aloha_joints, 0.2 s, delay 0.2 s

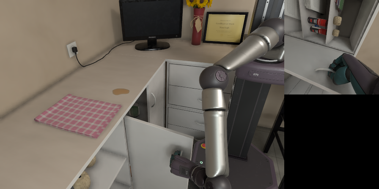R joints 34 106 45 50 73 -104 -98, 436 -269 653, -85 -18 -49, 21 -98 -1, 0, tips 16 43 122, 21 55 126, 4 47 122, -12 48 119, -28 51 110. Torso joints 698. Camera 994 -178 1347, -77 -34 -53, -38 93 -5
[0.592, 1.856, 0.784, 0.871, 1.269, -1.815, -1.716, 0.00, 0.016, 0.043, 0.122, 0.021, 0.055, 0.126, 0.004, 0.047, 0.122, -0.012, 0.048, 0.119, -0.028, 0.051, 0.110, 0.698]

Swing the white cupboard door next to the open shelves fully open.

[0.514, 1.897, 0.804, 0.669, 1.301, -1.812, -1.792, 0.00, 0.020, 0.075, 0.104, 0.018, 0.026, 0.111, 0.005, 0.041, 0.119, -0.012, 0.050, 0.121, -0.025, 0.046, 0.108, 0.698]
